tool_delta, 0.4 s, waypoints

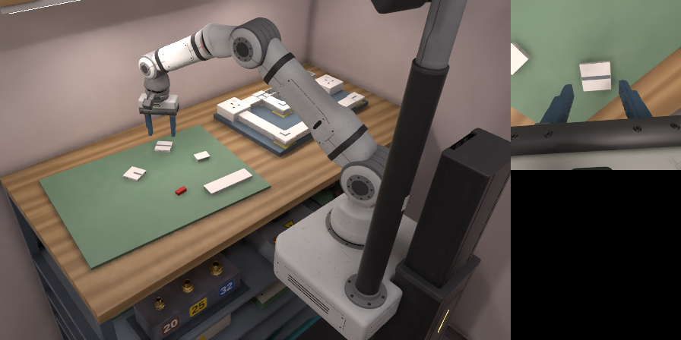R -263 791 1209, 1 100 0, -100 1 5, 60. Base. Camera 1744, 2 61 79, 100 -4 0

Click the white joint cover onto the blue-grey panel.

R499500549500500500500
